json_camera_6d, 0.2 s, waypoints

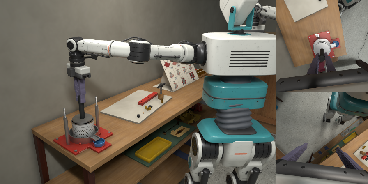R 663 -233 1440, 0 93 36, -100 1 -3, 128. L -269 35 1125, 0 93 36, 69 26 -67, 23. Base. Camera 645, 0 -93 -36
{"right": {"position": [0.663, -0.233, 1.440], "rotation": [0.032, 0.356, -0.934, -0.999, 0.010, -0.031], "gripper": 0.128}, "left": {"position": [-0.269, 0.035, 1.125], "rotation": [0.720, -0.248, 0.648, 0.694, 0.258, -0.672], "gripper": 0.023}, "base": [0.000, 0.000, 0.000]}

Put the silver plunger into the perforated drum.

{"right": {"position": [0.663, -0.232, 1.441], "rotation": [0.032, 0.355, -0.934, -0.999, 0.009, -0.031], "gripper": 0.128}, "left": {"position": [-0.269, 0.044, 1.128], "rotation": [0.730, -0.244, 0.638, 0.683, 0.262, -0.682], "gripper": 0.000}, "base": [0.000, 0.000, 0.000]}
